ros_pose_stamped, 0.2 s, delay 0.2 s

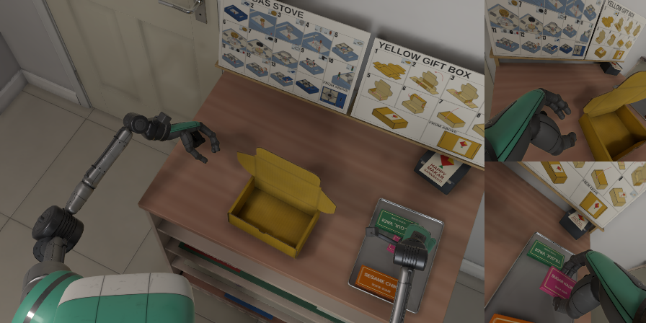R 621 -398 84, 0 -1 -100, 99 -14 0, 42, tips 15 18 124, 23 75 125, 7 75 125, -10 40 58, -21 40 53. L 621 180 150, -20 -75 -63, -98 15 13, 32, tips 15 -23 124, 24 -71 125, 6 -70 126, -10 -40 66, -21 -39 59. Base. Camera -11 -256 1437, 44 23 -87, 44 -90 -2
right_pose: {position: {x: 0.6214, y: -0.3978, z: 0.0836}, orientation: {x: 0.755, y: 0.656, z: -0.005, w: 0.003}}
right_gripper: {position: 0.0416}
right_thumb: {thumb_x: 0.0149, thumb_y: 0.0183, thumb_z: 0.1242}
right_index: {index_x: 0.0234, index_y: 0.0748, index_z: 0.1254}
right_middle: {middle_x: 0.0065, middle_y: 0.0750, middle_z: 0.1250}
right_ring: {ring_x: -0.0095, ring_y: 0.0401, ring_z: 0.0583}
right_little: {little_x: -0.0213, little_y: 0.0403, little_z: 0.0529}
left_pose: {position: {x: 0.6212, y: 0.1797, z: 0.1502}, orientation: {x: 0.608, y: -0.665, z: 0.233, w: 0.365}}
left_gripper: {position: 0.0321}
left_thumb: {thumb_x: 0.0148, thumb_y: -0.0231, thumb_z: 0.1241}
left_index: {index_x: 0.0241, index_y: -0.0705, index_z: 0.1253}
left_middle: {middle_x: 0.0059, middle_y: -0.0698, middle_z: 0.1256}
left_ring: {ring_x: -0.0096, ring_y: -0.0404, ring_z: 0.0657}
left_little: {little_x: -0.0213, little_y: -0.0391, little_z: 0.0594}
base: {forward: 0.0000, left: 0.0000, turn_left: 0.000}

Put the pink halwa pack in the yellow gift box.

right_pose: {position: {x: 0.5804, y: -0.3123, z: 0.0999}, orientation: {x: 0.747, y: 0.665, z: -0.005, w: 0.000}}
right_gripper: {position: 0.0267}
right_thumb: {thumb_x: 0.0153, thumb_y: 0.0299, thumb_z: 0.1224}
right_index: {index_x: 0.0227, index_y: 0.0684, index_z: 0.1245}
right_middle: {middle_x: 0.0064, middle_y: 0.0684, middle_z: 0.1234}
right_ring: {ring_x: -0.0105, ring_y: 0.0416, ring_z: 0.0568}
right_little: {little_x: -0.0212, little_y: 0.0408, little_z: 0.0521}
left_pose: {position: {x: 0.6211, y: 0.1798, z: 0.1499}, orientation: {x: 0.608, y: -0.665, z: 0.233, w: 0.365}}
left_gripper: {position: 0.0324}
left_thumb: {thumb_x: 0.0149, thumb_y: -0.0229, thumb_z: 0.1241}
left_index: {index_x: 0.0242, index_y: -0.0707, index_z: 0.1253}
left_middle: {middle_x: 0.0059, middle_y: -0.0700, middle_z: 0.1256}
left_ring: {ring_x: -0.0098, ring_y: -0.0401, ring_z: 0.0650}
left_little: {little_x: -0.0212, little_y: -0.0383, little_z: 0.0586}
base: {forward: 0.0000, left: -0.0001, turn_left: 0.000}
